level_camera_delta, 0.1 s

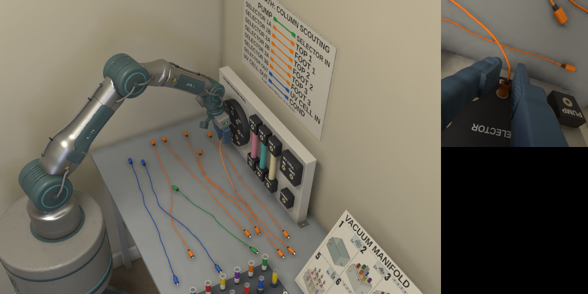R 11 1357 1500, 17 98 10, -51 0 86, 19. Base. Camera 1451, 0 69 73, 100 0 0

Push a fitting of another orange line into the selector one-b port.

R485490492500500500500 B500500500
